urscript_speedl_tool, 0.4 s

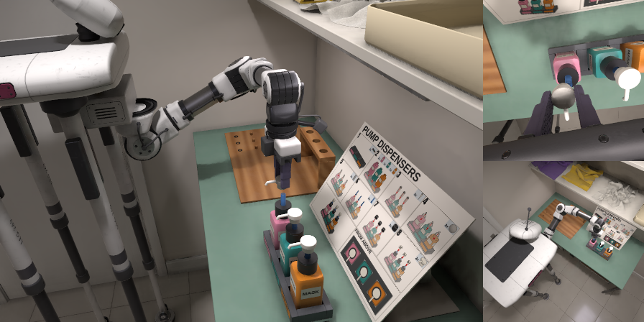R 65 481 707, 0 100 0, 25 0 -97, 30. Base. Camera 703, -3 52 86, 100 6 0

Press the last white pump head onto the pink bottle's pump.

speedl(in_tool([-0.001, 0.014, 0.012, 0.00, 0.00, 0.03]), a=5)
rq_move(209)
set_base([0.000, 0.000, 0.000])
